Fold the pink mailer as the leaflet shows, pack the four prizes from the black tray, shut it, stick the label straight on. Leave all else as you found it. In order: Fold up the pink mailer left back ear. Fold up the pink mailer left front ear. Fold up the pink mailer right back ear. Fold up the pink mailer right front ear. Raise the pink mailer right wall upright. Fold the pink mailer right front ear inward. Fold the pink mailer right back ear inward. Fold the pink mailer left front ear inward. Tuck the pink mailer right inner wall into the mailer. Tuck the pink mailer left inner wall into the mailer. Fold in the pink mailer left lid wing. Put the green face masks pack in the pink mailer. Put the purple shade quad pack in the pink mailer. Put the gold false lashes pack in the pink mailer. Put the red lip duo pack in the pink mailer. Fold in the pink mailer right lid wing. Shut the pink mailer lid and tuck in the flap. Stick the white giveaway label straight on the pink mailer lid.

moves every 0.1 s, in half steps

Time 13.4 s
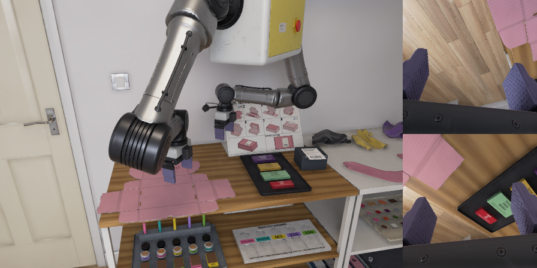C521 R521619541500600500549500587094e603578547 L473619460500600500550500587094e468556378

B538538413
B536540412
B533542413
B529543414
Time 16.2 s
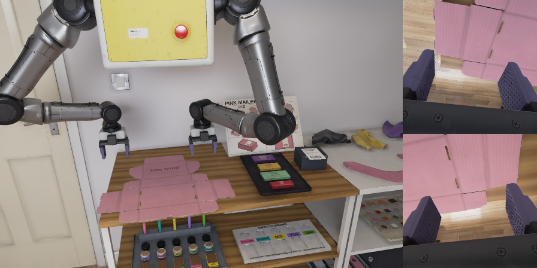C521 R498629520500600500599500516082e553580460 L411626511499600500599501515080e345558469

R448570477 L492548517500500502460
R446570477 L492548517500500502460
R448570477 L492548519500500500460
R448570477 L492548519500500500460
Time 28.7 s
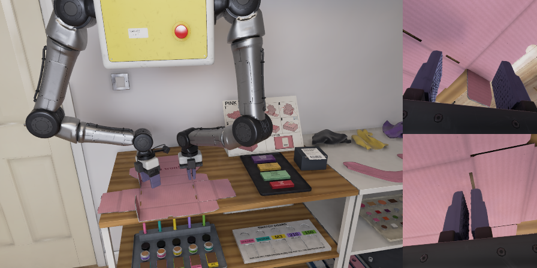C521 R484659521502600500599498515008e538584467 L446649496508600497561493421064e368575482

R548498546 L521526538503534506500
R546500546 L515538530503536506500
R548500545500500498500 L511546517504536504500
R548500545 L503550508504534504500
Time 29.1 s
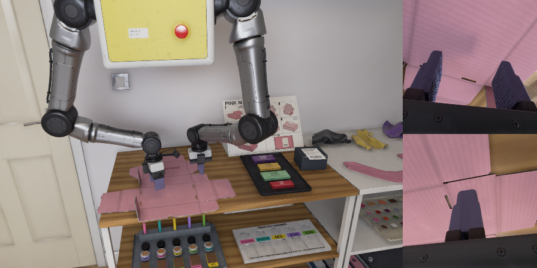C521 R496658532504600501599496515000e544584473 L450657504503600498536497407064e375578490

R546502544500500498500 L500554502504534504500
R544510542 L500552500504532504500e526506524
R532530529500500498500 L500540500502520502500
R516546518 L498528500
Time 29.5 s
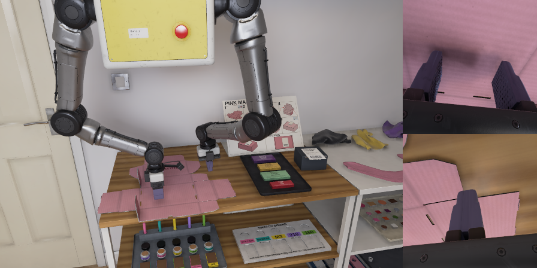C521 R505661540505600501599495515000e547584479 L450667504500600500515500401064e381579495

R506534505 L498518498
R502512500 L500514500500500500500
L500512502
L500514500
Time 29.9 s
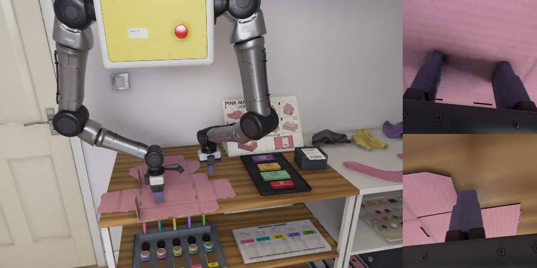C521 R506666541505600501599495515000e546584480 L450670504500600500515500401064e382580494

hold
hold
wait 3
R504498500
hold
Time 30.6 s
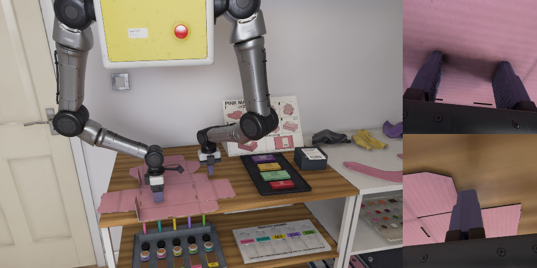C521 R506666541505600501599495515000e546584480 L450670504500600500515500401064e382580494

hold
hold
R502516502
R502530502
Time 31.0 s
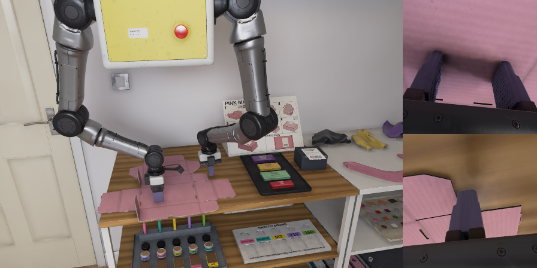C521 R506668541505600501599495515000e545584481 L450670504500600500515500401064e382580494

R498526502
R496516500
R490506499
R486502497
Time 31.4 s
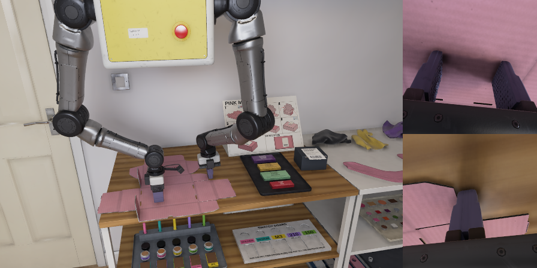C521 R504671541505600501599495515000e543584482 L450670504500600500515500401064e382580494

R488500497
R494498497500498502500
R494492497497498514500
R494486497495500528500
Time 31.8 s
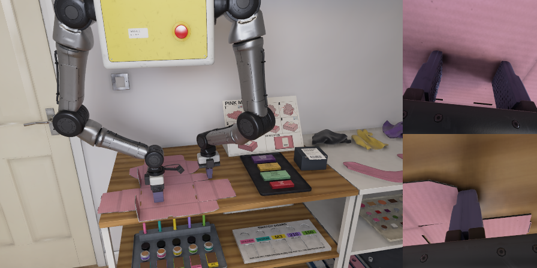C521 R504670541500600500599500516000e543584482 L450670504500600500515500401064e382580494

R492482497495500536500e539494493
R490480497495500538500
R488476497492500539500
R484470497495500538500
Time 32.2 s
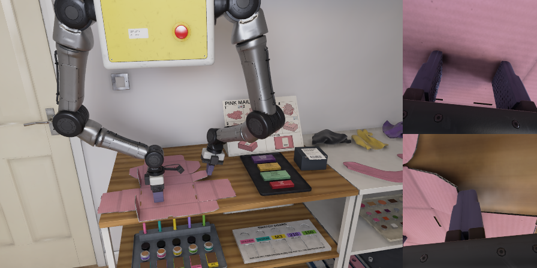C521 R503665541473596495595527515000e551583481 L450670504500600500515500401064e382580494

R476466494495500528500
R466466493499500514500
R455470492500500498500
R441476489501500486500
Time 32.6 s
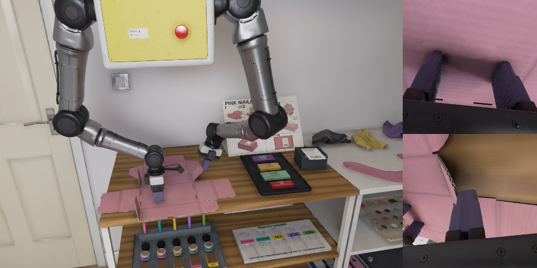C521 R496658540468595495593533515000e552582479 L450670504500600500515500401064e382580494

R431486488504500480500
R437494488504500476500
R441510489504500478500
R443522489504500482500
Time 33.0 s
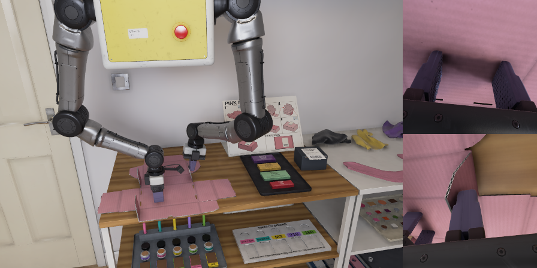C521 R482659538483598497597517515000e541585479 L450670504500600500515500401064e382580494

R453534492
R464538495500500500500
R478536496497500508500
R488530497497500512500
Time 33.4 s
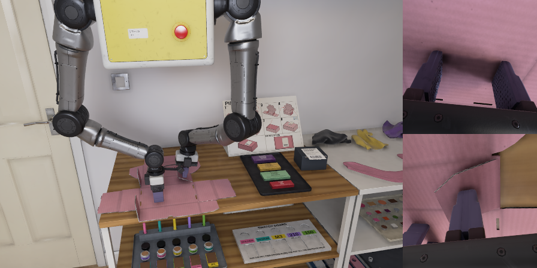C521 R475666537482598497597518515000e532586482 L450670504500600500515500401064e382580494

R494522497499500512500
R498514500499500510500
hold
R504494500
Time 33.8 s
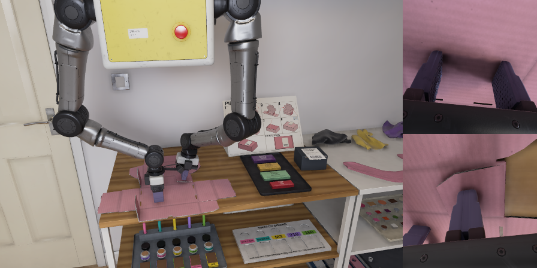C521 R474668536476597496596524515000e532586482 L450670504500600500515500401064e382580494

R512460501500500496500
R524424502501500492500
R540408504501500490500
R552414499501500490500
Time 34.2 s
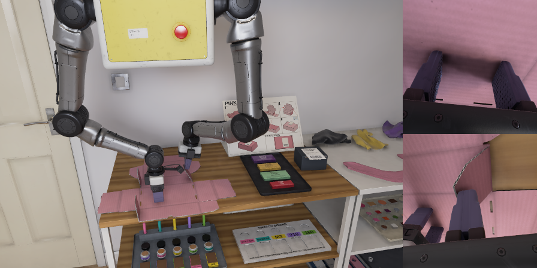C521 R480653537481598497597519515000e538585478 L450670504500600500515500401064e382580494

R564442476501500490500
R569472446501500488500
R567496424501500488500
R562512415503500490500
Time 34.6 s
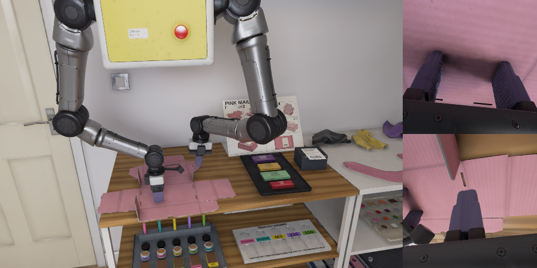C521 R493648525489599498598511515000e549582468 L450670504500600500515500401064e382580494

R562518413503500490500
R560518415501500490500
R560518415501500490500
R560520415501500490500e545466446
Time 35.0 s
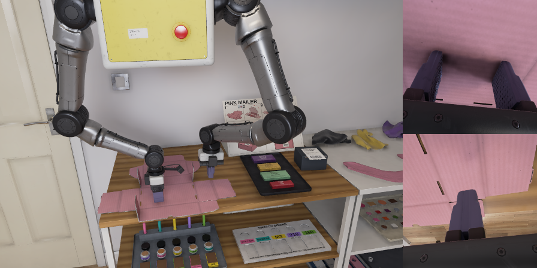C521 R505652507496600499599504515000e559576454 L450670504500600500515500401064e382580494

R558526415501500488500e539466451
R551536420501500488500
R537556429501500490500
R521570444503500492500
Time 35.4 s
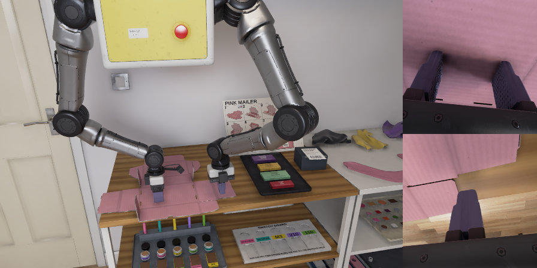C521 R514659492503600500599497516000e564571445 L450670504500600500515500401064e382580494

R509550467501500494500
hold
hold
R502498500
R502502500
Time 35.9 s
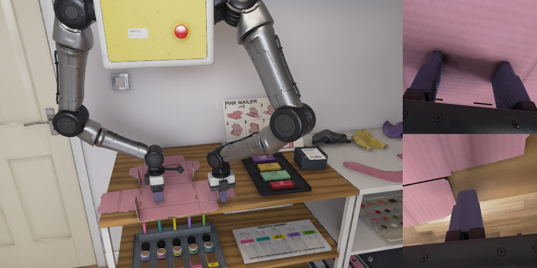C521 R515665488505600501599495515000e562571444 L450670504500600500515500401064e382580494

R498516500
R492528499
R492526497
R494516497
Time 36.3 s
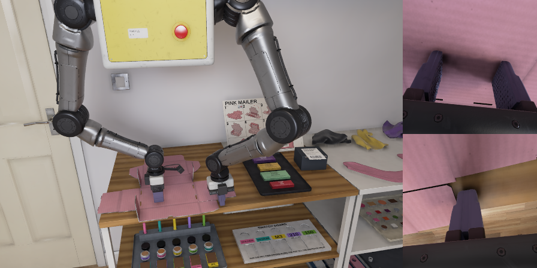C521 R514670488505600500599495515000e559573445 L450670504500600500515500401064e382580494

R492506499
R486502499
R488500499
R494498499500500502500
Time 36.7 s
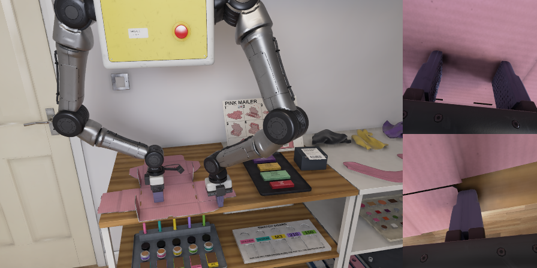C521 R512671488506600501599494515000e557573445 L450670504500600500515500401064e382580494

R494492499499500514500
R494486497495500528500
R492482497495500536500
R492478499494500540500
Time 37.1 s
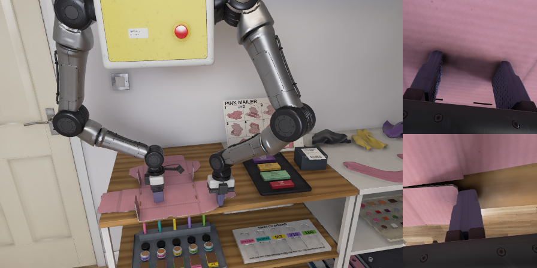C521 R512668487490600498598510515000e564571446 L450670504500600500515500401064e382580494

R488474499494500540500
R484470499495500538500
R478468496495500528500
R468466495
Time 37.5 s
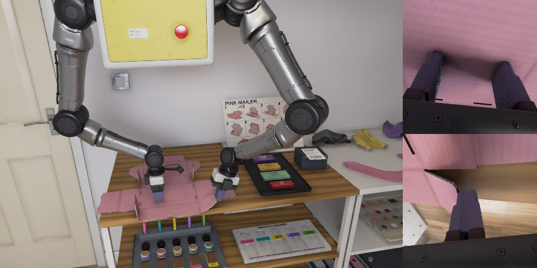C521 R510663487466594495593534515000e574567449 L450670504500600500515500401063e382580494

R455468492500500498500
R441476491503500486500
R437486490504500478500
R441494491504500476500
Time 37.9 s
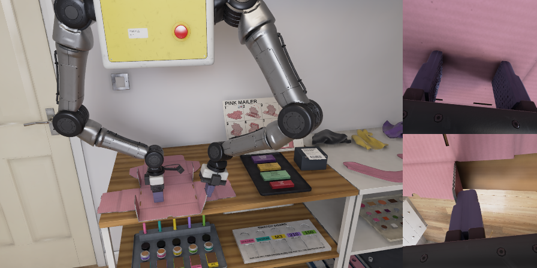C521 R500657486471596496594529515000e565570444 L450670504500600500515500401063e382580494

R441510489504500478500
R445524489504500480500e424524495
R453534492
R464538495500500500500
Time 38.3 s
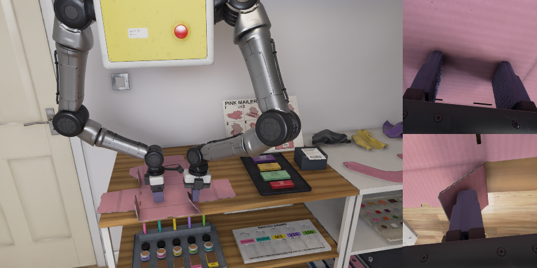C521 R487661484486599498598514516000e550574442 L450670504500600500515500401063e382580494

R478536496497500508500
R488530497497500512500
R496520500497500512500
R500514498499500510500
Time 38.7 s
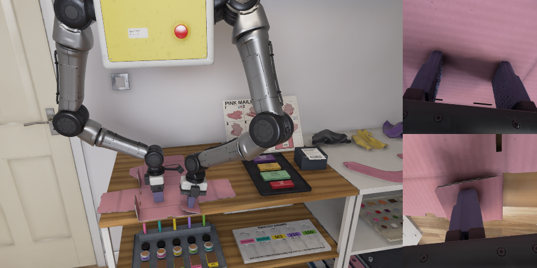C521 R483668483479598496596522515000e548576445 L450670504500600500515500401063e382580494

hold
R504496500500500500514
R514456501500500496500
R528416505501500492500
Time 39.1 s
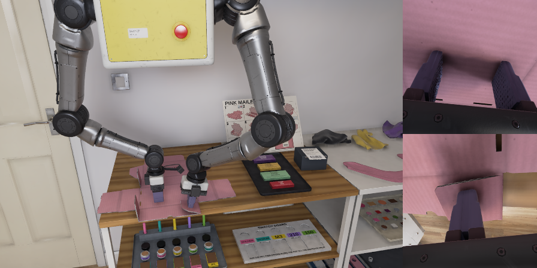C521 R483665483477597497596523516000e550575444 L450670504500600500515500401063e382580494

R547402508501500488500
R565412518501500488500
R581446535501500488500
R592480552501500488500
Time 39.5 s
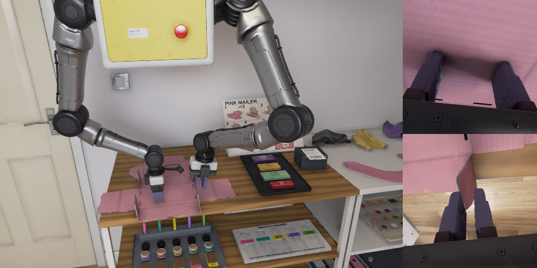C521 R496648487485599497598515516014e561570440 L450670504500600500515500401063e382580494

R597506565503500488500
R598516567503500488500
R596520567503500488500e548496548
R594522567501500488500
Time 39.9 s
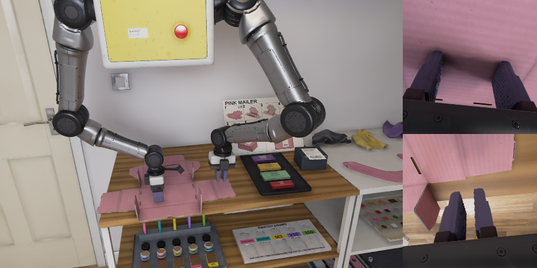C521 R516650501493600499599507516014e572569449 L450670504500600500515500401063e382580494

R592526567501500488500
R584532566503500488500
R557556561503500488500
R527576553501500488500
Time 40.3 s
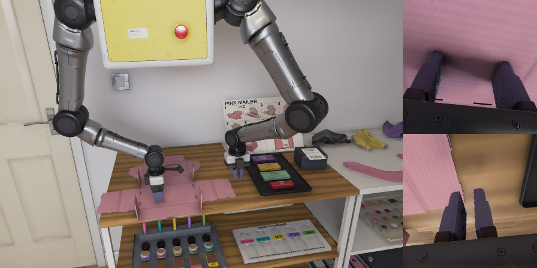C521 R533658514502600501599498516014e575570459 L450670504500600500515500401063e382580494

R505554531
R503520510
hold
hold
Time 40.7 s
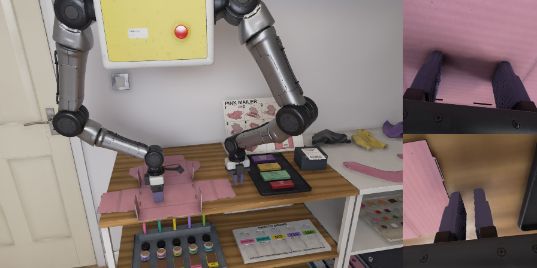C521 R534666518505600500599495516014e571573463 L450670504500600500515500401063e382580494

R498514496 L500514502
R497528492500502500500 L498514502
R497526494
R496516498
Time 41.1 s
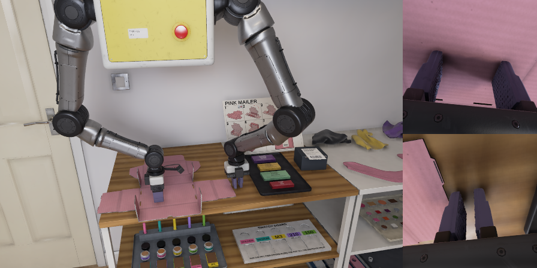C521 R533670517505600500599495515014e569575464 L450670504500600500515500401063e382580494

R488508497
R482502496
R484500497
R492498497500500502500
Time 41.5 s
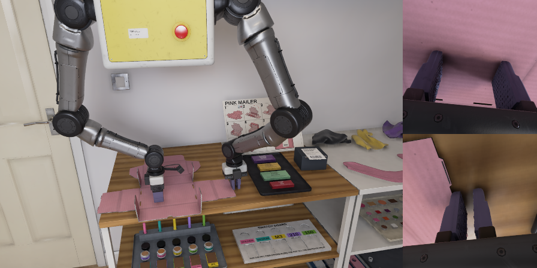C521 R531671517505600501599495515012e567576464 L450670504500600500515500401063e382580494

R492490497499500512500
R492482497496500524500
R490478497495500534500
R486476497495500538500
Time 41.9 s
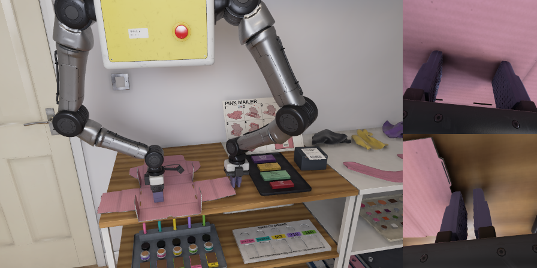C521 R531668517492600499599508515012e572573464 L450670504500600500515500401063e382580494

R482472496494500540500
R478470496495500538500
R470468495495500532500
R463470493496498520500
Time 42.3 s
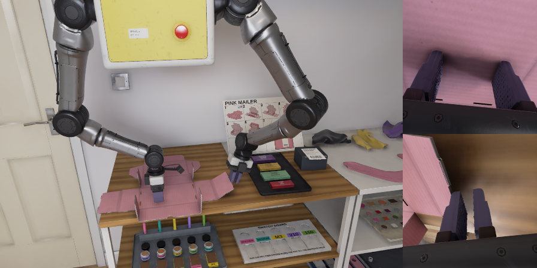C521 R528661517468595495594532514012e579569465 L450670504500600500515500401063e382580494

R455474492500498500500
R447480489503500484500
R443488489504500474500
R451494492505500468500
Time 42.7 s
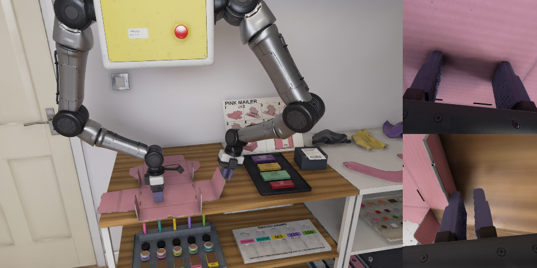C521 R518657515476597496596525515013e574571462 L450670504500600500515500401063e382580494

R454504494505500470500
R456512494504500474500
R458516494504500478500
R468514495504500480536
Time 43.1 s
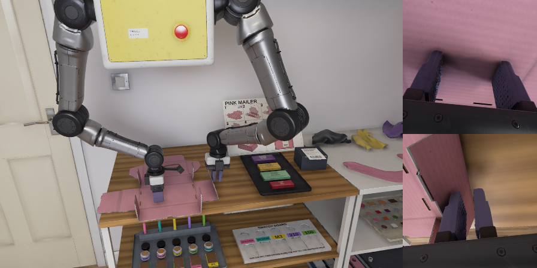C521 R509659514494600499599506515014e562577460 L450670504500600500515500401063e382580494

R510506501
R552496507500500496500
R577492511
R575488511
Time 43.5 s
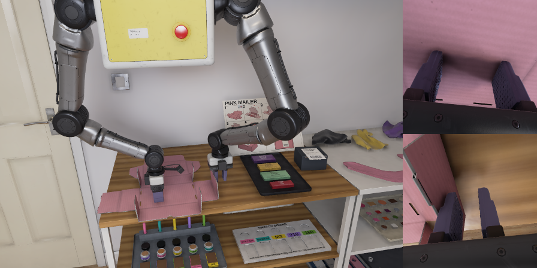C521 R516658515500600500599500515028e565576460 L450670504500600500515500401063e382580494

R571470512e562470506
R557452511
R500456502
R443482491
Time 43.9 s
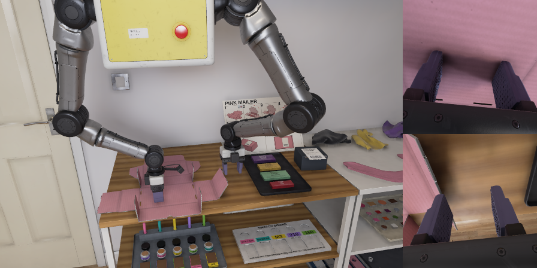C521 R526651516500600500599500515049e575571460 L450670504500600500515500401063e382580494

R435538488
R460578494500500498466
R460558494
R447514491
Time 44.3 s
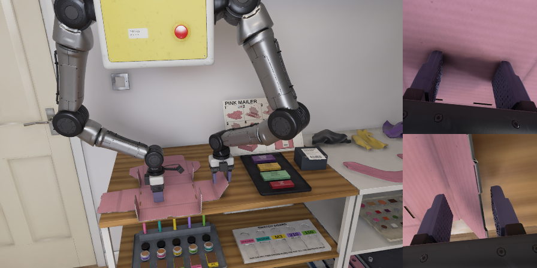C521 R514661514500600500599500515049e563577461 L450670504500600500515500401063e382580494

R460494494
R484498497
hold
R502500500500500500478
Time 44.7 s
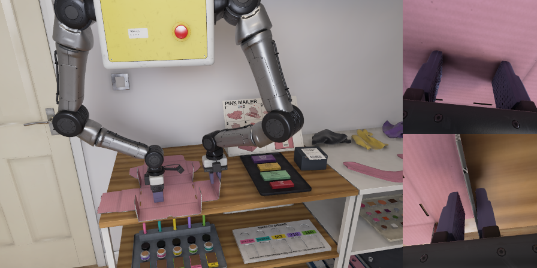C521 R509660514500600500599500515015e560578461 L450670504500600500515500401063e382580494

hold
hold
hold
hold
hold
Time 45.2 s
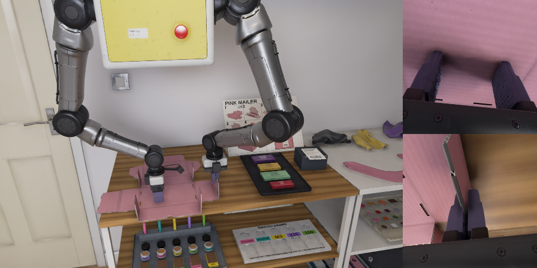C521 R509660514500600500599500515002e560578461 L450670504500600500515500401063e382580494

R498486500
R494468499
R488458497
R482456496
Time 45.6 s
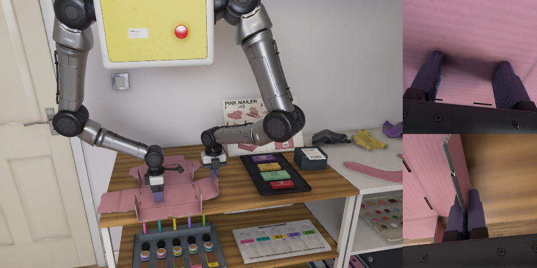C521 R508655513501600500599499515002e561577459 L450670504500600500515500401063e382580494

R476454496
R468456495
R460462494501500492500
R455470492504500482500
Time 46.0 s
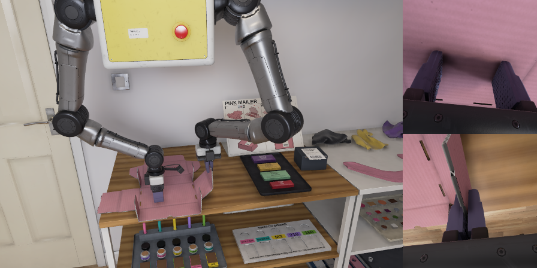C521 R502646513504600501599496515002e557578458 L450670504500600500515500401063e382580494

R451476492504500478500e445518509
R449482491504500478500
R451490492502500480500
R455494492502500482522
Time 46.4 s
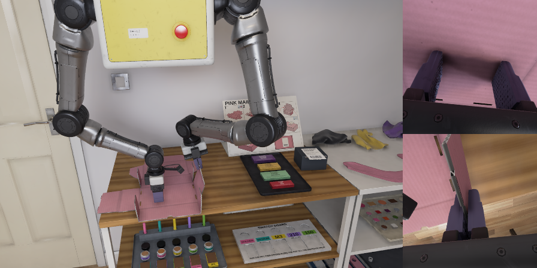C521 R492641511521598503597478515002e545582460 L450670504500600500515500401063e382580494

R470500495501500490500
hold
hold
hold
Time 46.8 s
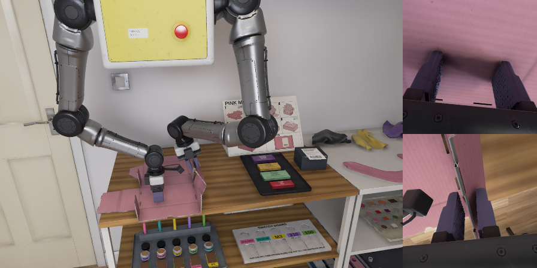C521 R488641510526596504595474514022e541583460 L450670504500600500515500401063e382580494

R500500500500500500500
R504496500500500502500
R518480504497500514500
R534464505495500528500
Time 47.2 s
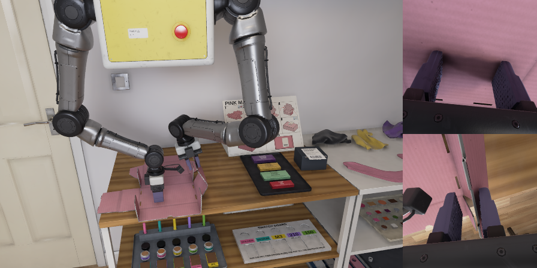C521 R489640510524597504596476514024e543582460 L450670504500600500515500401063e382580494

R542456506495500534500
R540458504495498534476
R524476484498486520500
R509494463501472506500
